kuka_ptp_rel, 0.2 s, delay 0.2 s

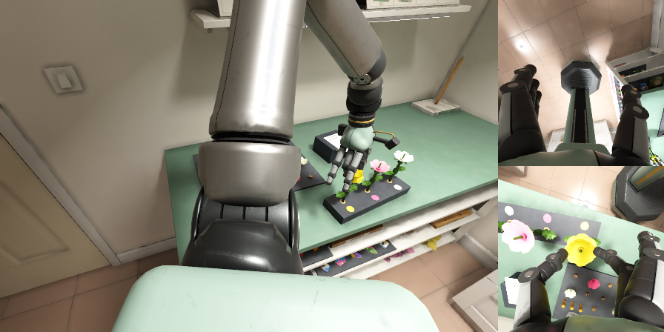R joints 0 140 -135 110 19 38 20, -212 -592 170, -16 13 -98, 71 71 -2, 39, tips 0 -30 145, 23 88 140, 0 27 146, -23 94 137. L joints 137 12 -114 99 -71 44 -96, 484 33 294, 0 0 -100, 0 -100 0, 126, tips 0 76 145, 23 -74 147, 0 -74 147, -23 -74 147. Torso joints 629. Base. Head -86 41. Camera 58 -87 605, 5 -75 -65, -100 -7 0

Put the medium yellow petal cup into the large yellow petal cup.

R: GRIP(42.9)
R: SET_thumb({thumb_x 0.0, thumb_y -1.3, thumb_z 0.1})
R: SET_middle({middle_x 0.0, middle_y 2.0, middle_z 0.2})
